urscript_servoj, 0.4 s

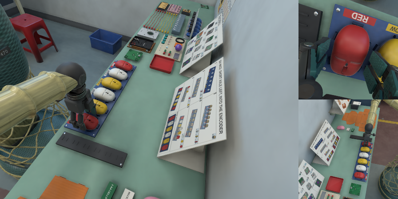R joints 104 41 68 128 90 73 -93, 555 -79 46, 2 0 -100, 3 100 0, 74. Torso joints 579. Camera 837 -395 632, -7 66 -75, 96 25 13
servoj([1.8144, 0.7111, 1.1882, 2.2378, 1.5643, 1.2808, -1.6210])
rq_move(86)
set_torso([0.579])

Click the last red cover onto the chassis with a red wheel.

servoj([1.8776, 0.7221, 1.2534, 2.2057, 1.6775, 1.3444, -1.6790])
